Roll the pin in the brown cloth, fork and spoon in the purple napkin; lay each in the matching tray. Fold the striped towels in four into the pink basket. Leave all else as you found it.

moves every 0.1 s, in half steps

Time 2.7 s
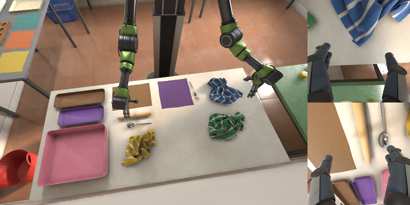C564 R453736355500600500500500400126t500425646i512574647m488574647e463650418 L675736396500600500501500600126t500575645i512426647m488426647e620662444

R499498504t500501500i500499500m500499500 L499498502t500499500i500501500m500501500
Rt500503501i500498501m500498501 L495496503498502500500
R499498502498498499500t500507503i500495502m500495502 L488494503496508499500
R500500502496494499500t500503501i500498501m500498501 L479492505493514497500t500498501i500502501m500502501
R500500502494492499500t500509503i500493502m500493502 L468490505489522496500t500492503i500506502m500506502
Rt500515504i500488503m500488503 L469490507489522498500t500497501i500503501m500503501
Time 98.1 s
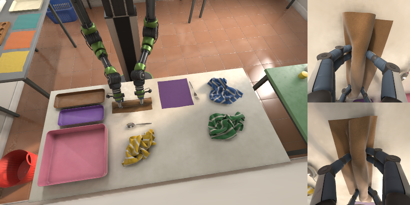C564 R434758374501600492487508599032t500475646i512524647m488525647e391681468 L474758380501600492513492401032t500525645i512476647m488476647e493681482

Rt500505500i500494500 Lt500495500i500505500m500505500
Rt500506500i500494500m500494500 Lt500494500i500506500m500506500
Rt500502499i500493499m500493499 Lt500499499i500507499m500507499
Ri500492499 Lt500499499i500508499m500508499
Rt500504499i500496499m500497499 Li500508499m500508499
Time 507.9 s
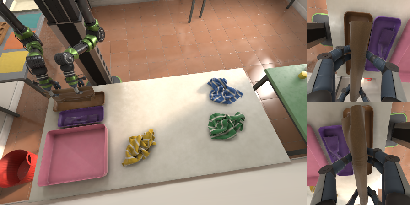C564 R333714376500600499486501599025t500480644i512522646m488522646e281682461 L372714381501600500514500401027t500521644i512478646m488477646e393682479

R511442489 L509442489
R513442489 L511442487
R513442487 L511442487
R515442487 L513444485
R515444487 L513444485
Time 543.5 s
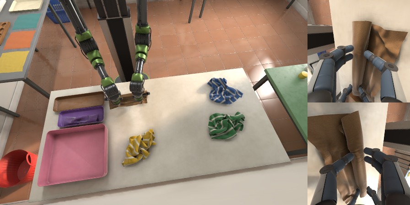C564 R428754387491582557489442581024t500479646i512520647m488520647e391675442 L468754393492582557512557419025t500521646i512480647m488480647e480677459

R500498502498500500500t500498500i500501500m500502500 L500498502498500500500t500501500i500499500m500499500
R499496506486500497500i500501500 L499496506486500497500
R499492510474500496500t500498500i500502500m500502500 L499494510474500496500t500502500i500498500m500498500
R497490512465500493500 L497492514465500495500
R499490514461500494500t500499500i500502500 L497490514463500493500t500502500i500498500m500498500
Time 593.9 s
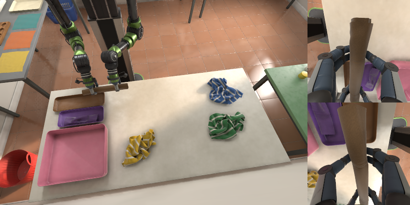C564 R395720382500600500485500599027t500478644i512522646m488522646e353682474 L435720388500600499515499401025t500520644i512478646m488478646e465682485

hold
hold
B500499500
B500498500
B500496500
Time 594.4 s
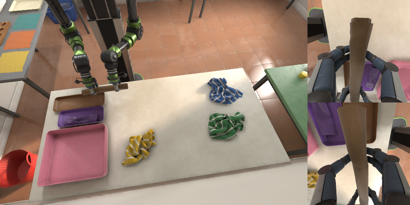C564 R395720382500600500485500599027t500478644i512522646m488522646e352682474 L435720388500600499515499401025t500520644i512478646m488478646e464682485

B500495500
B500494500
B500493500
B500492500
B500491500
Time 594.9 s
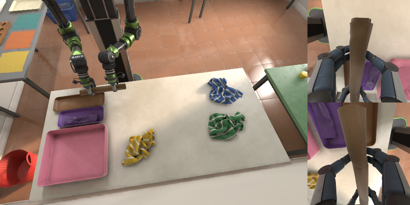C564 R391720382500600500485500599027t500478644i512522646m488522646e349682474 L431720388500600499515499401025t500520644i512478646m488478646e460682484

B501490500
B501490501
B500490501
B500489500
B500489500
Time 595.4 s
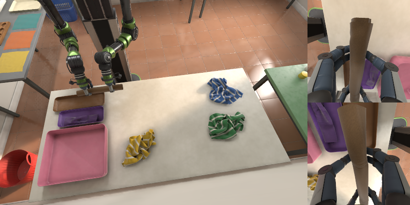C564 R385720381500600500485500599027t500478644i512522646m488522646e344682473 L425720387500600499515499401025t500520644i512478646m488478646e455682483

B500490500
B500490500
B500490500
B500491501
B500492500
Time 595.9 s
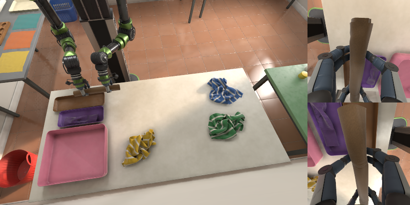C564 R380720380500600500485500599027t500478644i512522646m488522646e338682472 L420720386500600499515499401025t500520644i512478646m488478646e450682483

B500492500
B500493500
B500494500
B500496500
B500497500
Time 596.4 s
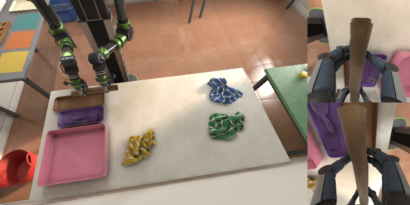C564 R377720380500600500485500599027t500478644i512522646m488522646e335682472 L417720386500600499515499401025t500520644i512478646m488478646e446682482

hold
B500499500
hold
B500498500
B500496500
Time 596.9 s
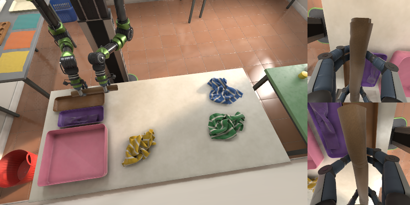C564 R377720379500600500485500599027t500478644i512522646m488522646e334682471 L416720386500600499515499401025t500520644i512478646m488478646e446682482

B500495500
B500494501
B500493501
B500492500
B500492500
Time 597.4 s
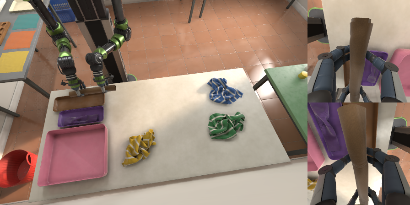C564 R373720379500600500485500599027t500478644i512522646m488522646e331682471 L413720385500600499515499401025t500520644i512478646m488478646e442682482

B500491500
B500490500
B500490500
B500490500
B500490500
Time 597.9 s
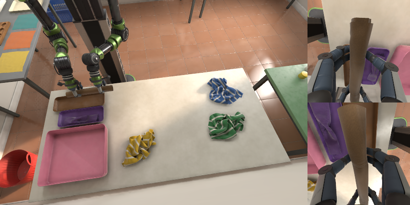C564 R368720378500600500485500599027t500478644i512522646m488522646e326682470 L407720384500600499515499401025t500520644i512478646m488478646e437682481

B500489500
B500489501
B500490501
B500491500
B500491500
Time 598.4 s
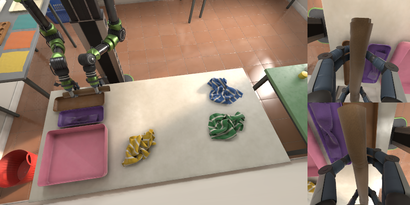C564 R362720377500600500485500599027t500478644i512522646m488522646e320682469 L402720384500600499515499401025t500520644i512478646m488478646e432682480

B500492500
B500493500
B500494500
B500495500
B500496500
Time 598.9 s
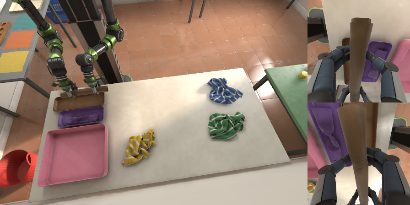C564 R359720377500600500485500599027t500478644i512522646m488522646e317682469 L399720383500600499515499401025t500520644i512478646m488478646e428682480

hold
hold
B500499500
hold
B500497500
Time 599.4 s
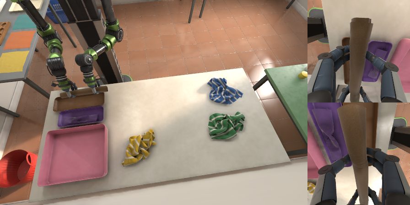C564 R359720377500600500485500599027t500478644i512522646m488522646e316682469 L398720383500600499515499401025t500520644i512478646m488478646e427682479

B500496500
B500495500
B501494500
B501492501
B500491501
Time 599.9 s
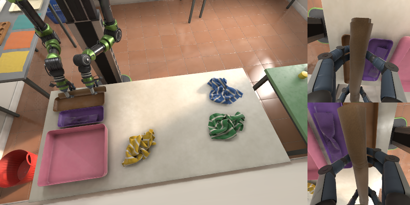C564 R356720376500600500484500599027t500478644i512522646m488522646e313682468 L395720382500600499515499401025t500520644i512478646m488478646e424682479

B500491500
L498498502 B500491500
B500490500
B500490500
B500489500
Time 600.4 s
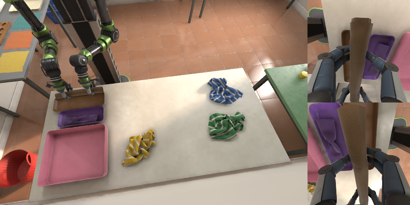C564 R350720375500600500484500599027t500478644i512522646m488522646e308682467 L390720382500600499515499401025t500520644i512478646m488478646e419682478

B500489500
B500489500
B500490501
B500491501
B500491500
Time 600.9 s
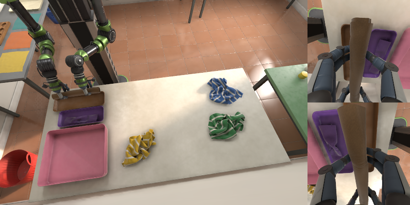C564 R345720374500600500484500599027t500478644i512522646m488522646e302682466 L385720381500600499515499401025t500520644i512478646m488478646e414682477

B500492500
B500493500
B500494500
B500494500
B500496500
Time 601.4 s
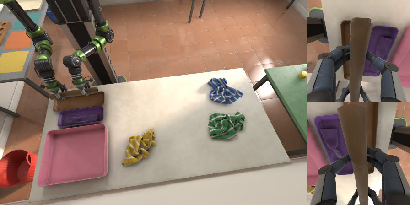C564 R342720374500600500484500599027t500478644i512522646m488522646e299682466 L381720380500600499515499401025t500520644i512478646m488478646e410682477

B500497500
hold
B500497500
B500490500
B500483501
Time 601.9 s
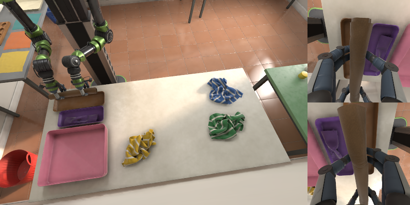C564 R339720374499600500484500599027t500478644i512522646m488522646e296682465 L379720380499600499515499401025t500520644i512478646m488478646e407682476

B500484501
hold
hold
L510500503500500500500
hold
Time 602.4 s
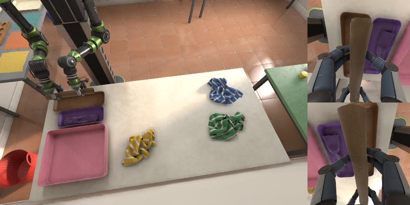C564 R335720373500600500484500599027t500478644i512522646m488522646e292682465 L375720379500600499515499401025t500520644i512478646m488478646e403682476

Ri500489497
hold
hold
hold
L498498502
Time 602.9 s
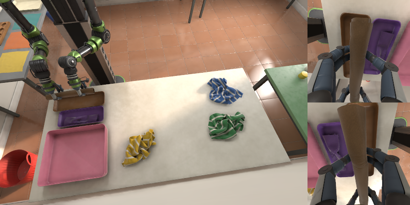C564 R335720373500600500484500599027t500478644i512522646m488522646e292682465 L375720379500600499515499401025t500520644i512478646m488478646e403682476

hold
hold
hold
hold
hold
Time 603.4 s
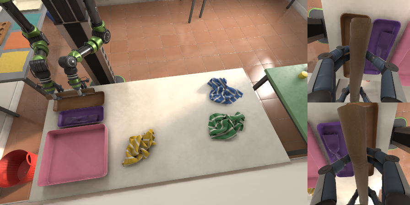C564 R336720373500600500484500599027t500478644i512522646m488522646e292682465 L375720379500600499515499401025t500520644i512478646m488478646e403682476

hold
hold
R500504502 L500504502
R498510500 L498510500
R494520500 L496522500
R492528501 L492530499
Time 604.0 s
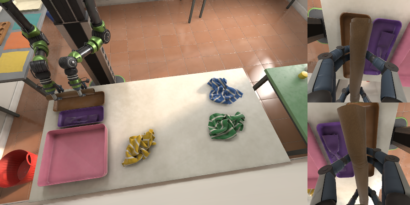C564 R335722373500600500484500599027t500478644i512522646m488522646e292681465 L375722379500600500516500401025t500520644i512478646m488478646e403682476

R492536499500502500500 L492536499500502500500
R492538499 L492538499
R492540499 L492538499
R494540498 L494540498
R494540498t500513496 L494540500
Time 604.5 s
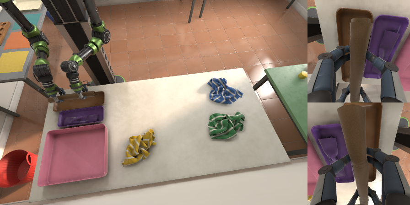C564 R333730372500600500485500599027t500478644i512522646m488522646e292681466 L373730378500600500515500401025t500520644i512478646m488478646e403682476

R496540500498502500500 L496540500
R496540500 L496540500
R498540502 L498542500
R498540502 L498542502
R500540502 L500542502
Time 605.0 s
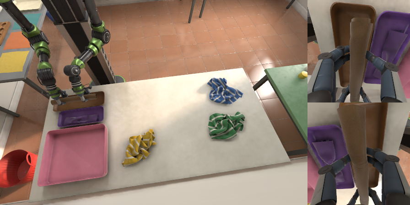C564 R333739372500600500486500599026t500478644i512522646m488523646e291681466 L372739378500600500515500401025t500520644i512479646m488478646e403682475

R500542502 L500542502
R500542500 L500542502
R500542502 L500542502
R500540502 L500540502
R500540502 L500538504
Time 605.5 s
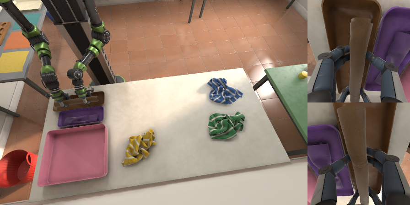C564 R333747372500600500486500599026t500479644i512522646m488523646e292681466 L372747378500600500515500401025t500520644i512478646m488478646e403682475

R498538504 L498538506
R499536512 L497536512
R498534520 L498536520
R496530526 L496530526
R496526530 L496526530
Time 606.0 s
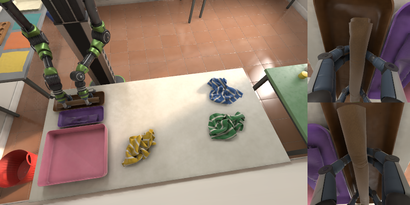C564 R332756374500600500486500599026t500479644i512522646m488523646e291681467 L372756381500600500515500401025t500520644i512479646m488478646e403682476

R496518526 L496520526
R498514520 L498514520
R499508512 L499506512
hold
hold
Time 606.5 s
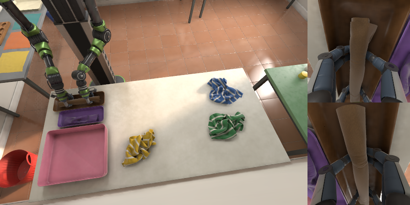C564 R332759378500600500486500599026t500479644i512522646m488523646e290681469 L372759384500600499515499401025t500520644i512479646m488478646e404682478

hold
hold
Rt500511497i500490497m500489497 L498500502
Rt500508498i500492498m500491498 Lt500492497i500508498m500509497
Rt500507498i500493498m500492498 L498502502502502502500t500499500i500501500m500502500
R498498502500500498500t500505499i500495499m500495499 Lt500505501i500497500m500497500
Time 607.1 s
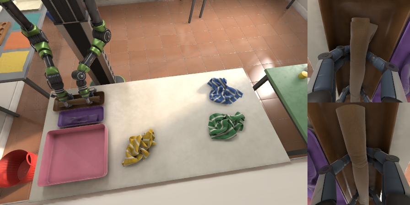C564 R332759378500600500486500599027t500478644i512521646m488522646e290681469 L372759384500600500514500401025t500521644i512479646m488479646e404682478

Rt500498501i500501500m500501500 Lt500508502i500494501m500495501
Rt500494501i500506500m500505500 L498500504500500500500t500509501i500492501m500492501
R500500502500500500500t500494501 Lt500509501i500494501
Rt500491500i500509500m500508500 Lt500511500i500494500m500491500
Rt500494500i500506500m500505500 Lt500509500i500495500m500492500
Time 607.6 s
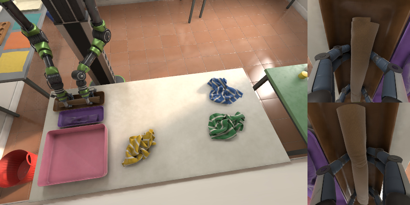C564 R332759378500600500486500599038t500472645i512527646m488527646e290681469 L371759385500600500514500401042t500531645i512472647m488472647e404682478

Rt500495500i500504500 Li500495500m500493500
Rt500496500i500505500m500505500 Lt500507500i500493500m500491500
R500498502t500496500i500505500m500506500 Li500493500
Ri500505500m500506500 Li500494500
Lt500497500i500501500m500501500
